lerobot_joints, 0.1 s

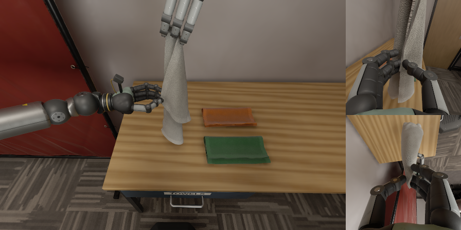R joints 155 16 -120 91 -54 53 7, 521 -7 1308, 21 27 -94, -97 19 -16, 0, tips 0 -2 140, 23 25 147, 0 16 143, -23 21 147. L joints 81 64 -103 115 7 31 165, 514 49 1087, 14 -99 -4, -99 -14 1, 0, tips 0 6 142, 23 -19 147, 0 -10 146, -23 -16 147. Torso joints 720. Base. Head 0 49. Camera 133 2 1443, 66 0 -75, 0 -100 0
{"right_j1.pos": 154.7, "right_j2.pos": 16.0, "right_j3.pos": -119.9, "right_j4.pos": 91.1, "right_j5.pos": -54.1, "right_j6.pos": 52.8, "right_j7.pos": 7.0, "right_grip.pos": 0, "right_thumb_x.pos": 0.0, "right_thumb_y.pos": -1.8, "right_thumb_z.pos": 139.9, "right_index_x.pos": 23.0, "right_index_y.pos": 24.7, "right_index_z.pos": 146.7, "right_middle_x.pos": 0.0, "right_middle_y.pos": 16.3, "right_middle_z.pos": 143.4, "right_ring_x.pos": -23.0, "right_ring_y.pos": 21.4, "right_ring_z.pos": 146.9, "left_j1.pos": 81.1, "left_j2.pos": 63.9, "left_j3.pos": -102.5, "left_j4.pos": 114.9, "left_j5.pos": 6.8, "left_j6.pos": 30.9, "left_j7.pos": 164.6, "left_grip.pos": 0, "left_thumb_x.pos": 0.0, "left_thumb_y.pos": 5.7, "left_thumb_z.pos": 142.1, "left_index_x.pos": 23.0, "left_index_y.pos": -18.9, "left_index_z.pos": 146.8, "left_middle_x.pos": 0.0, "left_middle_y.pos": -9.6, "left_middle_z.pos": 146.1, "left_ring_x.pos": -23.0, "left_ring_y.pos": -16.4, "left_ring_z.pos": 146.5, "t1.pos": 719.6, "forward.pos": 0.0, "left.pos": 0.0, "turn_left.pos": 0.0, "pan.pos": 0.1, "tilt.pos": 48.7}

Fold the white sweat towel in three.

{"right_j1.pos": 154.7, "right_j2.pos": 16.0, "right_j3.pos": -120.0, "right_j4.pos": 91.1, "right_j5.pos": -54.1, "right_j6.pos": 52.8, "right_j7.pos": 6.9, "right_grip.pos": 0, "right_thumb_x.pos": 0.0, "right_thumb_y.pos": 6.3, "right_thumb_z.pos": 134.5, "right_index_x.pos": 23.0, "right_index_y.pos": 24.8, "right_index_z.pos": 146.8, "right_middle_x.pos": 0.0, "right_middle_y.pos": 4.6, "right_middle_z.pos": 138.8, "right_ring_x.pos": -23.0, "right_ring_y.pos": 21.3, "right_ring_z.pos": 147.0, "left_j1.pos": 81.1, "left_j2.pos": 63.9, "left_j3.pos": -102.5, "left_j4.pos": 114.9, "left_j5.pos": 6.8, "left_j6.pos": 30.9, "left_j7.pos": 164.6, "left_grip.pos": 0, "left_thumb_x.pos": 0.0, "left_thumb_y.pos": -6.5, "left_thumb_z.pos": 134.7, "left_index_x.pos": 23.0, "left_index_y.pos": -19.5, "left_index_z.pos": 147.0, "left_middle_x.pos": 0.0, "left_middle_y.pos": 1.6, "left_middle_z.pos": 141.8, "left_ring_x.pos": -23.0, "left_ring_y.pos": -16.6, "left_ring_z.pos": 146.5, "t1.pos": 719.6, "forward.pos": 0.0, "left.pos": 0.0, "turn_left.pos": 0.0, "pan.pos": 0.1, "tilt.pos": 48.8}
